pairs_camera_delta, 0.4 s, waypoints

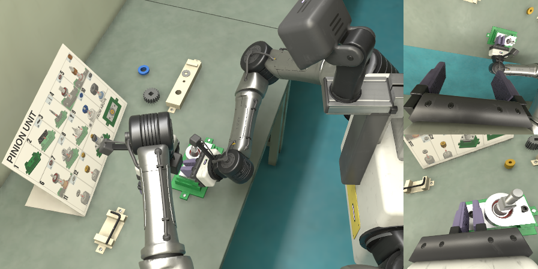R -39 97 1386, -74 7 66, 37 -79 50, 12. L -85 83 1021, 3 49 87, 34 -82 45, 94. Base. Camera 1285, -6 -56 -83

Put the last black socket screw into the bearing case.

R: position x=+1 y=+4 z=+7 rotation rx=+0.0 ry=+0.0 rz=+0.1 grip=-12 | L: position x=+0 y=+0 z=+0 | base forward=+0 left=+0 turn_left=+0.0
